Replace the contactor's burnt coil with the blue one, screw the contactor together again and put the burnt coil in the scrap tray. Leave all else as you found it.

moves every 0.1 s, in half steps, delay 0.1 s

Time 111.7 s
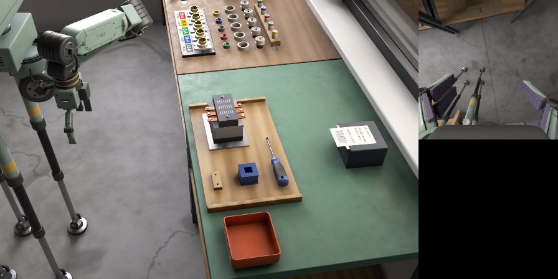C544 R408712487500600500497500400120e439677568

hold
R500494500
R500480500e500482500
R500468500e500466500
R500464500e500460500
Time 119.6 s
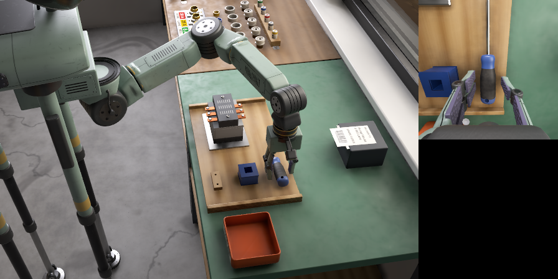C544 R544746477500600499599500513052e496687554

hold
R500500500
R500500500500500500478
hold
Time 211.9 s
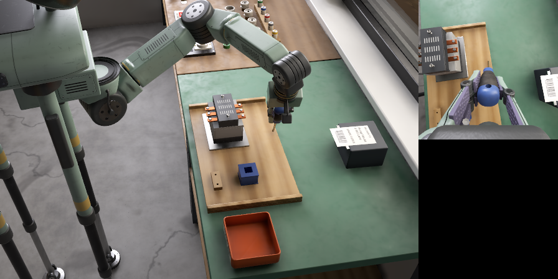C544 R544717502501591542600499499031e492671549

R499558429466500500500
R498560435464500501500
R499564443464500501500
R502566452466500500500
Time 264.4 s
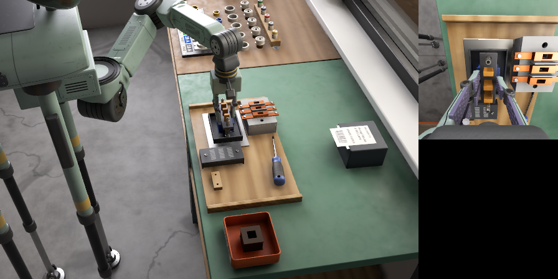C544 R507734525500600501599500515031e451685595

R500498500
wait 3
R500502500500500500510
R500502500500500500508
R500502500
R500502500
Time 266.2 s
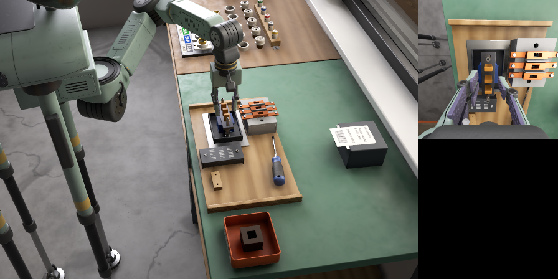C544 R508725525500600501599500515040e451681593

R562492518
R585502527
R593508530
R589510528
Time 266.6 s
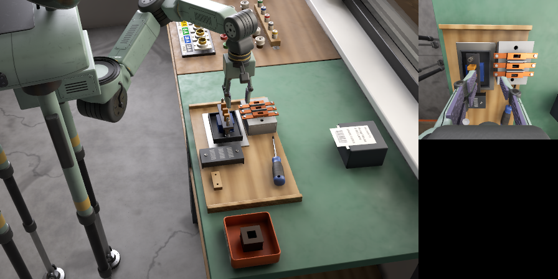C544 R519723529499600500599500515051e456681591

R568510521
R541506513500502498500
R519502506
hold
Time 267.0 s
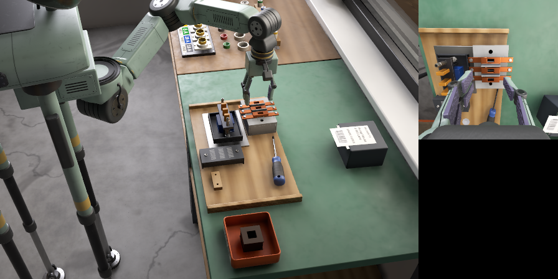C544 R534724534499600500599501514062e464683587

R500502500
hold
R500502500
R500510500500498500500
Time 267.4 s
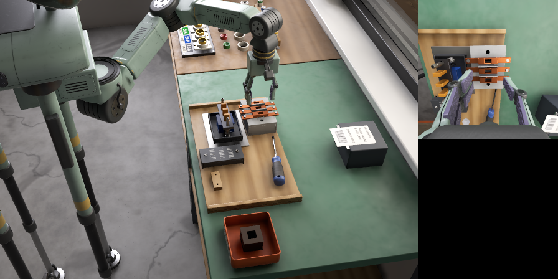C544 R534725534500600500599500514062e464683587

R500522500
R500540502500498500500
R500550500
R500542500
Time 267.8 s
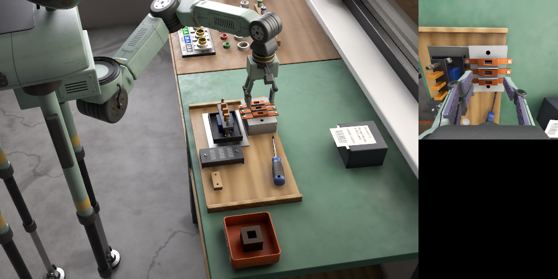C544 R534729534500600500599500515062e464685588

R498528500
hold
R500504500
R500500500500498500500
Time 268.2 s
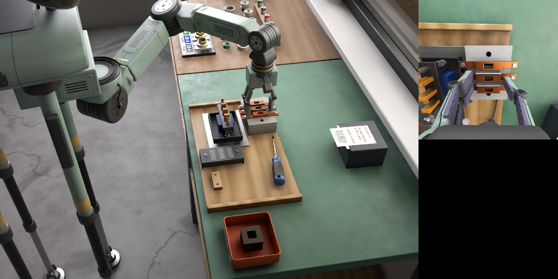C544 R534736534500600500599500515062e464688589

R500500500500498500478
R500500500
hold
hold
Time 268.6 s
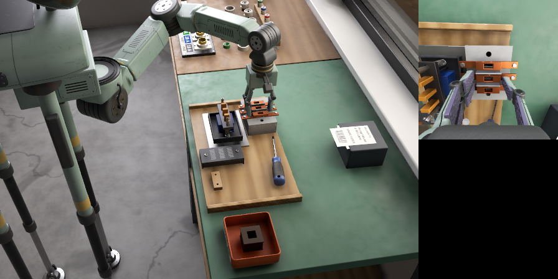C544 R534736534500600500599500516054e464688589

hold
hold
hold
R500500500500500500490
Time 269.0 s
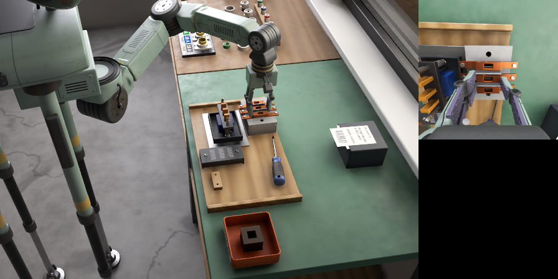C544 R534736534500600500599500516047e464688589

hold
hold
hold
hold
R498486500
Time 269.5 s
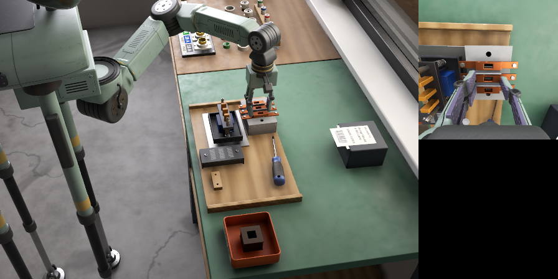C544 R534736534500600500599500516047e464688589

R496470499
R489438495
R479412491
R460398485
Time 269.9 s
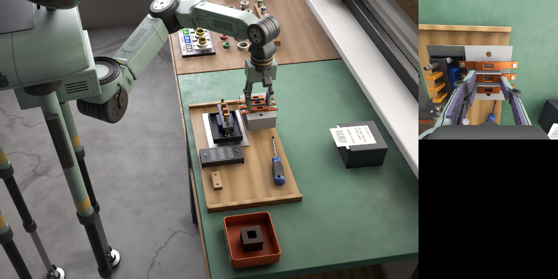C544 R531725533500600500599500516047e462683588

R444402479
R431412473500502500500
R423424470
R423444472
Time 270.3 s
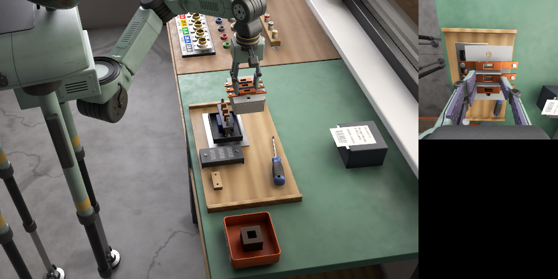C544 R520709528501600500599499516047e458676587

R429466473
R454502482
R477532491
R492562497
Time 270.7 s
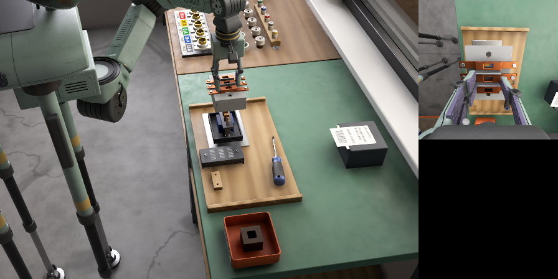C544 R508706524500600500599500515047e451673589

R498574500
R498562500
R500540500
R500516500
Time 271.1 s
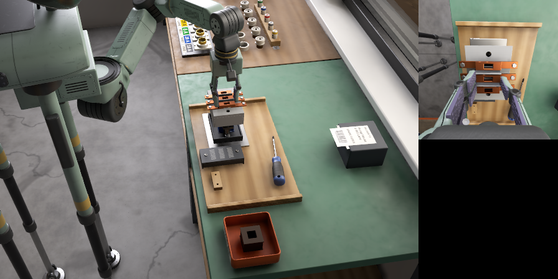C544 R507718523500600500599500515047e451678591

hold
hold
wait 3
R500500500
R500504500
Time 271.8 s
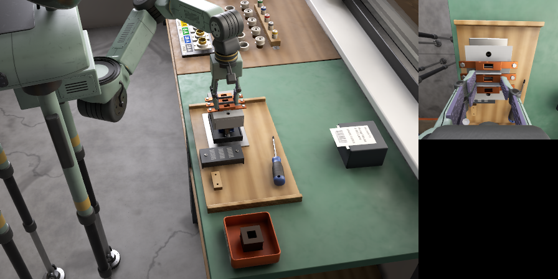C544 R507720524500600500599500516047e451679592

R498506500
R498506500
R500508500
R500508498
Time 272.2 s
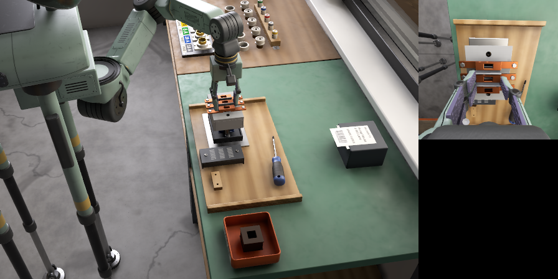C544 R507722524500600500599500516047e451680592

R500508498
R500508500
R500508500500502500500
R500508500
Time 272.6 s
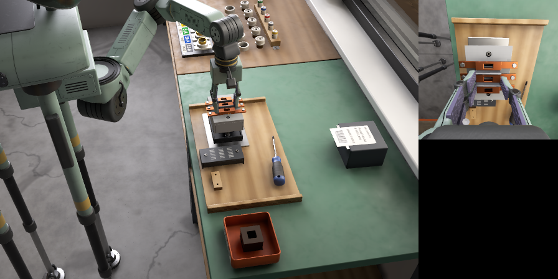C544 R507724523500600500599500515047e452681593

R500506500
R498506500
R498508500
R500508500
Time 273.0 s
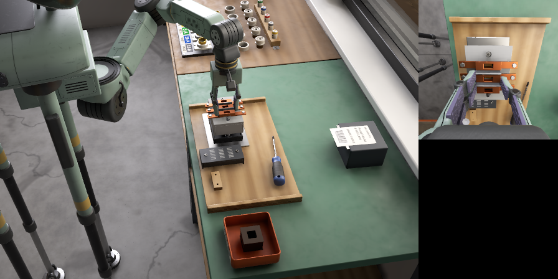C544 R507726523500600500599500515047e452682593

R500508500
R500508500
R500508500
R500506500
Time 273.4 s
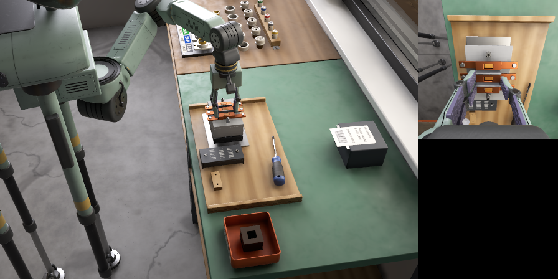C544 R507729523500600500599500515047e452683593

hold
R498500500
hold
hold
R500498500
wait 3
R500500500500500500510
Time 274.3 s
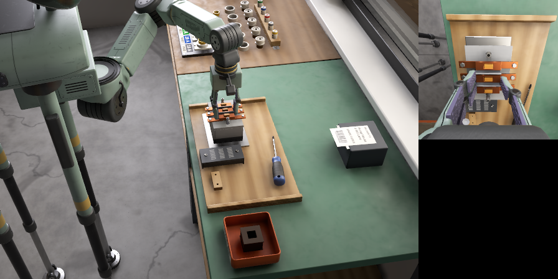C544 R507729523500600500599500515047e452683593

R500500500500500500509
R500502500
hold
hold
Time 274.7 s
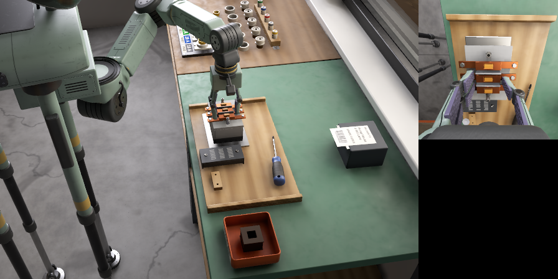C544 R507730523500600500599500515056e452683593

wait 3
R500486500
R500472498500504500500
R498458488500518500500
R497454475500536500512
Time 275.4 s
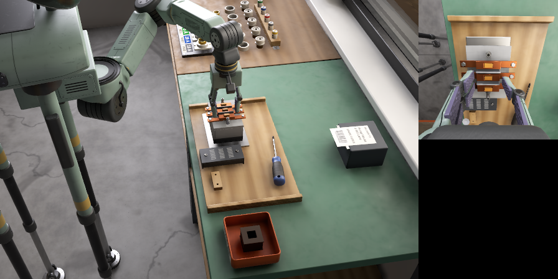C544 R507727523500600500599500514056e452682593

R497464461500556500500
R494476451500572500500
R493492447500578500500e545504478
R493500447500580500500e538490475
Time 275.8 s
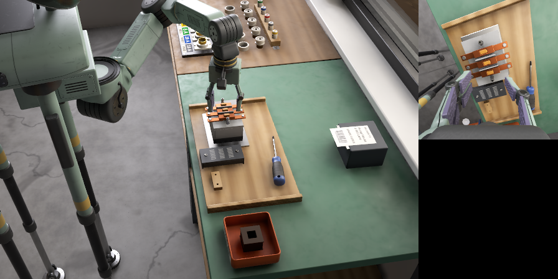C544 R506719516500600500597500477069e459682590

R495508447500580500500e541500475
R493516447500580500500
R493526445500582500500e542508473
R494532449500578500500e536504474
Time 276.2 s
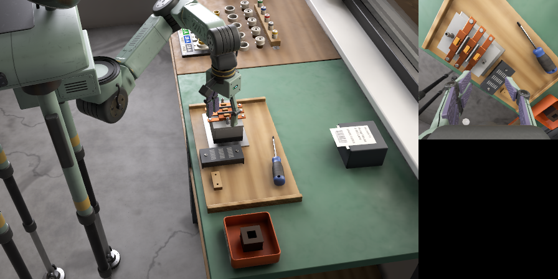C544 R505721503500600500562500422068e470683583

R494542453500570500500e539520477
R495552459498560500500e541538481
R497548475498538500500
R498534488500520500500
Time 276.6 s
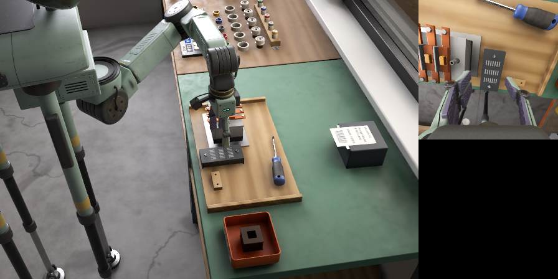C544 R504731494500600500519500402068e478688579

R499518496
hold
hold
hold
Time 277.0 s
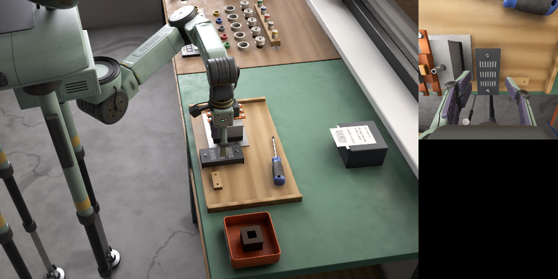C544 R503734493500600500514500401068e479690578

R502510502
R502524502498498500500
R500540502
R500548500
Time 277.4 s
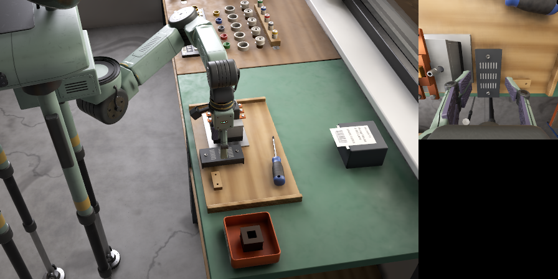C544 R504737493500600499515499401068e479691579

R500542500
R500528500
R500512500
hold
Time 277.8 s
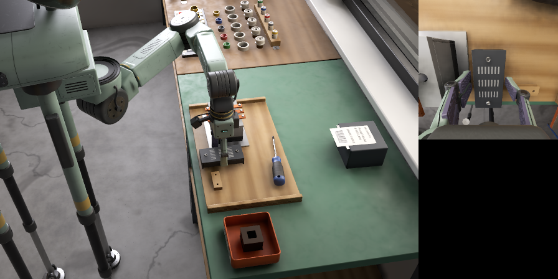C544 R504745493500600499515499401068e479695580

hold
R500500500500500500485
hold
hold
hold
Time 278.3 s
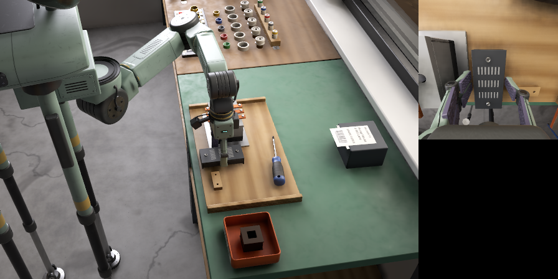C544 R504745493500600499515499401061e479695580

hold
hold
R500500500500500500495
hold
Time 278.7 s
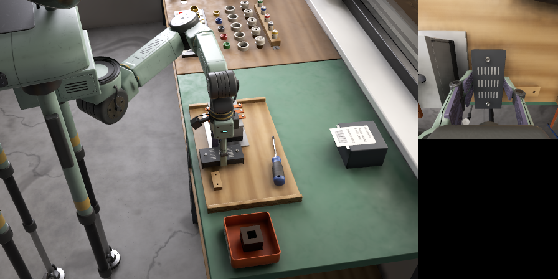C544 R504745493500600499515499401057e479695580

hold
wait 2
R500488500
R500470500
R500442500
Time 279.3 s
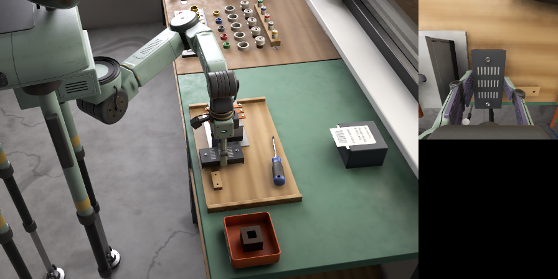C544 R504744493500600499515499401057e478694580

R502418502500498500500
R501406510500486500500
R501408520500470500500
R504422535500450500500
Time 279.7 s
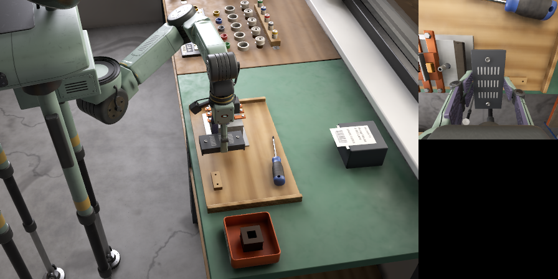C544 R504729494500600499519499402057e477688579

R506444547500436500500
R507464553500424500500
R507478555500422500500
R507490557500420500500
